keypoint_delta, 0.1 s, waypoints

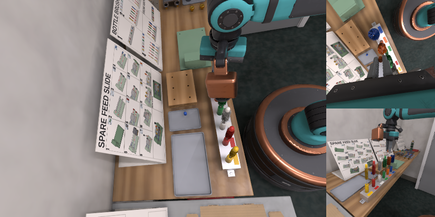R 85 497 357, 0 100 -1, 97 0 -23, 12. Camera 731, -16 89 44, 98 18 0

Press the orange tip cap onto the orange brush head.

R508509505512500497489500503
